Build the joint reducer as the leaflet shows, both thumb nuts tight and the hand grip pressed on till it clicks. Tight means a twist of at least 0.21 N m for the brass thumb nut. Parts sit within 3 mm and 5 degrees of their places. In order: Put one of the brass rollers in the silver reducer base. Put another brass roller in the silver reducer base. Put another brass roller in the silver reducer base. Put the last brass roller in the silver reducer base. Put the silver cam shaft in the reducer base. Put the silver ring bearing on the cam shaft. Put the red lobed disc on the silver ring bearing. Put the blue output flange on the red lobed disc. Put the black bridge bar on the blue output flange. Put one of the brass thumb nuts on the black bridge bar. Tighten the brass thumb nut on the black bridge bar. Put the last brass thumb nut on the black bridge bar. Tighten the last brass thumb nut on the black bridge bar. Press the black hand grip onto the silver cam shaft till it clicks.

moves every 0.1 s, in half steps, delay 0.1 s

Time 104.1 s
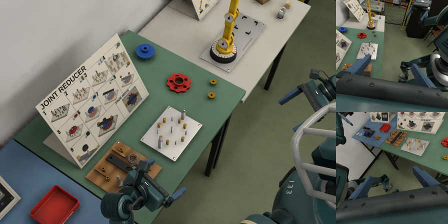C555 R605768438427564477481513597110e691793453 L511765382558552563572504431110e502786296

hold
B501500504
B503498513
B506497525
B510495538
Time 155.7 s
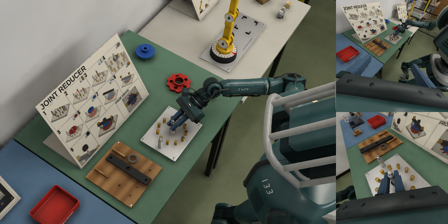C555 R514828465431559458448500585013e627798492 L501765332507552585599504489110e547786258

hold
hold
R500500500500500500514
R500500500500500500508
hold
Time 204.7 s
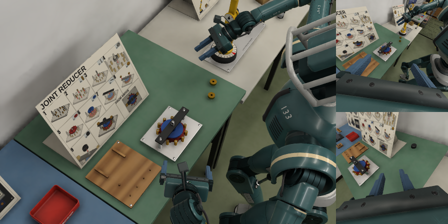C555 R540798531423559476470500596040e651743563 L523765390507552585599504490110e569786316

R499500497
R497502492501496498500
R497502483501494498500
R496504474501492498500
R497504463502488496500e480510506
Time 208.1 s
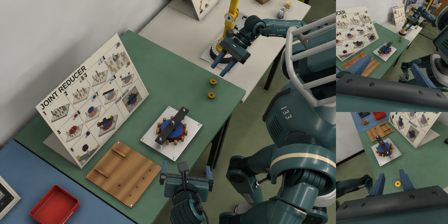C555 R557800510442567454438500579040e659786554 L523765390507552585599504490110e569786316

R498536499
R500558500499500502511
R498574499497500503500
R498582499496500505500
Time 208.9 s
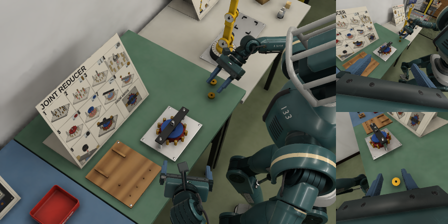C555 R556825510439563452438500579051e665794546 L523765390506552585599504490110e569786316

R502516501e503498499
R500504500
hold
hold
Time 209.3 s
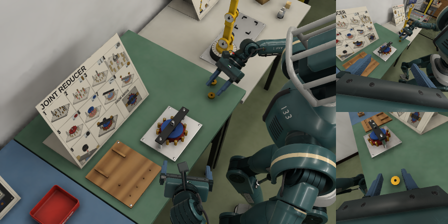C555 R556828510439563452438500579051e665795545 L523765390506552585599504490110e569786316

hold
Re500484511
R502500501e496460529
Re491442540
Re486438542
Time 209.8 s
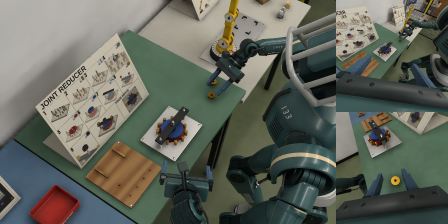C555 R556828510439563452438500579051e665790548 L523765390506552585599504490110e569786316

Re483438538
Re478440534
Re482452525
hold
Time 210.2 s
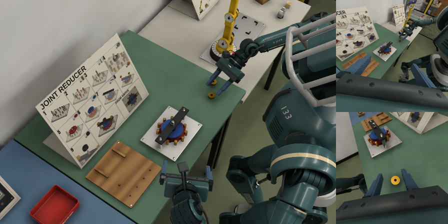C555 R556828510439563452438500579051e661777557 L523765390507552585599504490110e569786316

hold
R497520501500500500491
R496542500e474490515
R496552500e470496513
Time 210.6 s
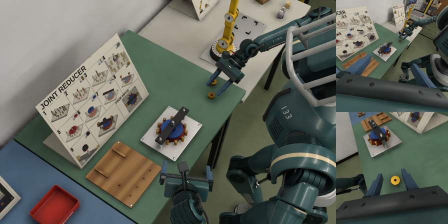C555 R556829510439563452438500579051e659774558 L523765390506552585599504490110e569786316

R497550501e481512504
R500530500e492514499
R500512500e498506499
hold
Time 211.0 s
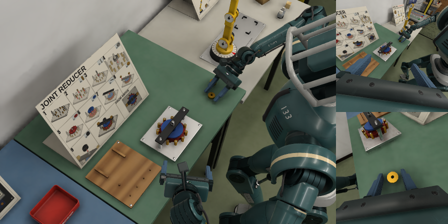C555 R555839510439563452438500579043e655775560 L523765390507552585599504490110e569786316

R500502500
R502500501500498500460
R500500500500500500460
R500500500500500500467
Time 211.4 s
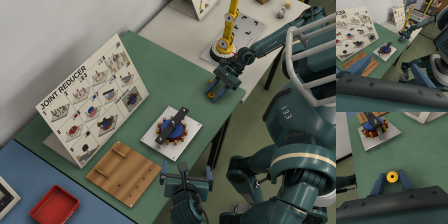C555 R555839511439563452438500578033e654775560 L523765390506552585599504490110e569786316

hold
hold
hold
R497476497
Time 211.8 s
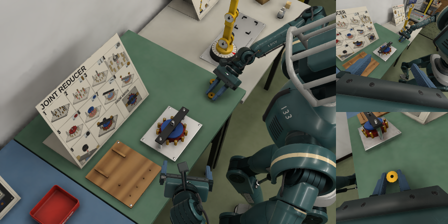C555 R555839511439563452438500578029e654775560 L523765390507552585599504490110e569786316

R492450494
R479436482
R469434471
R466450468e462494512
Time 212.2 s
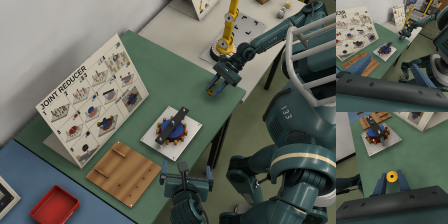C555 R553830508439563452438500578029e652770562 L523765390507552585599504490110e569786316

R469470471e478530501
R473480473e487566485
R473482473e487578479
R468480468e476582474
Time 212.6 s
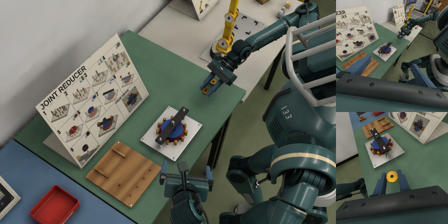C555 R547822502439563452438500578029e647776562 L523765390507552585599504490110e569786316

R454476456
R441470441
R437470439
R442474444
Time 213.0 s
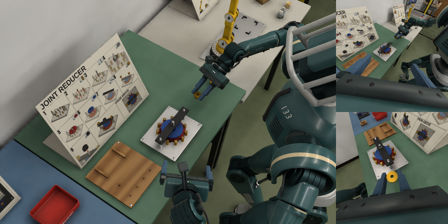C555 R537817493439563452438500578029e635795555 L523765390506552585599504490110e569786316

R453490453
R465508465
R480520480
R492524492
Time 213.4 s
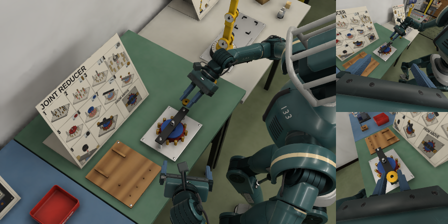C555 R526815482439563452438500579029e620806547 L523765390506552585599504490110e569786316

R501518498
hold
hold
hold
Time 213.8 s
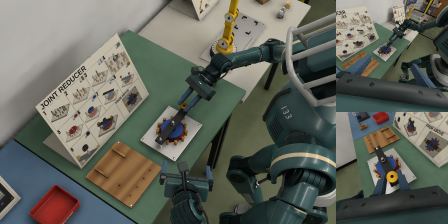C555 R525819481439563452438500579029e620807546 L523765390506552585599504490110e569786316

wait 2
R502502501
R501504503
hold
R500502500
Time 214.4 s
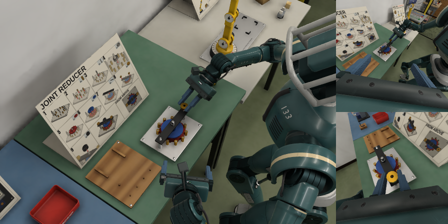C555 R526819482439563452438500579029e620807546 L523765390507552585599504490110e569786316

R501504498
hold
R500502500
R500502500
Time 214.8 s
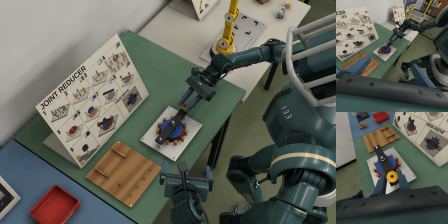C555 R526820481439563452438500579029e621807546 L523765390507552585599504490110e569786316

R500504500
hold
R500502500
R500502500
